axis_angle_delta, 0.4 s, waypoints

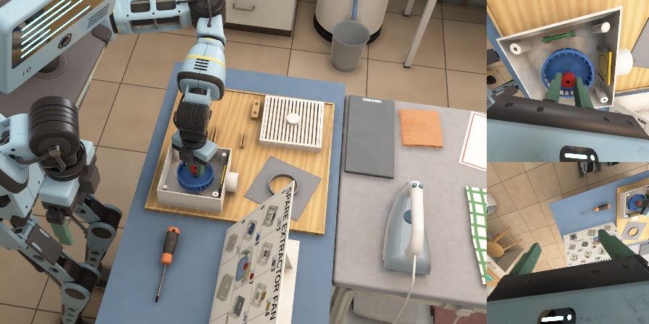R 330 -375 529, 0 0 -100, 0 100 0, 110. L 404 74 78, 0 1 -100, 93 -37 0, 24. Base. Camera 686 -894 1434, -9 60 -80, 98 21 4

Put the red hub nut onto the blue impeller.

right position: 0.0 0.0 0.0
left position: 0.0 0.1 -0.5; rotation: 0.35 0.14 -0.93 0.2; gripper: 1.4
base: 0.0 0.0 0.0
